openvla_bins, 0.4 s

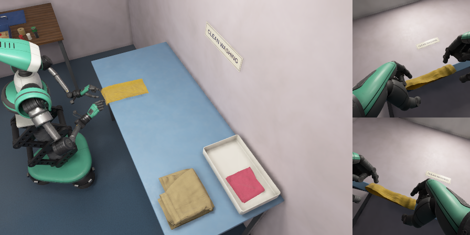R -560 -98 2045, 58 -32 75, 39 -70 -59, 35, tips 15 13 124, 15 81 126, 6 44 74, -10 41 66, -22 40 59. L -615 -189 2122, 92 26 30, -39 71 58, 35, tips 15 -13 124, 15 -81 126, 6 -43 74, -10 -40 66, -21 -39 59. Base. Camera 2320, 2 -63 -77

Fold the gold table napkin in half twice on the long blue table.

140 120 130 123 119 135 106 128 126 128 128 130 128 128 128 128 128 128 128 128 128 128 141 121 128 123 121 133 105 128 130 128 128 126 128 128 128 128 128 128 128 128 128 128 128 128 128
